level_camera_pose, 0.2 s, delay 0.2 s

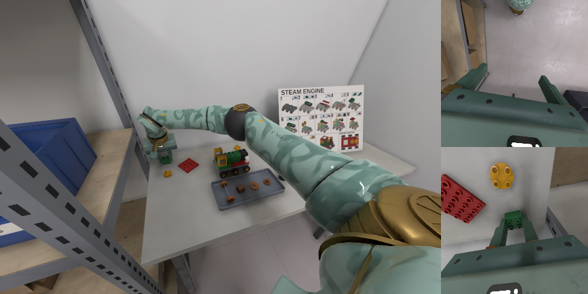R -234 409 478, -8 97 22, -94 0 -35, 30. L -401 277 -334, 1 100 0, 20 0 -98, 110. Base. Head -42 36. Camera 429, 0 59 81, 100 0 0
R442602370492597522406500465030 L400569166501600500520500402110 B500500500 E500500

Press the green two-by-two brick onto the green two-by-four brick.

R442601370492597523406500465021
